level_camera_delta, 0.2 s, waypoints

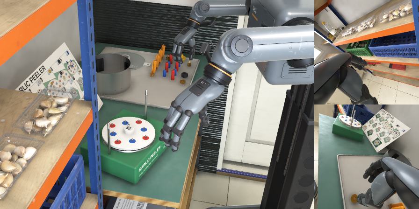R 151 822 1656, 10 99 -11, -84 3 -54, 41, tips 17 18 124, 26 75 124, 6 75 125, -13 40 66. L 87 573 783, 0 100 1, 81 -1 59, 96, tips 17 13 122, 29 -106 123, 6 -107 125, -18 -107 121. Base. Camera 958, 2 54 84, 100 -3 0

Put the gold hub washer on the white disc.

R498502505508475511501t500500500i500500500m500500500r500500501 L500500500500500500500 B500500500
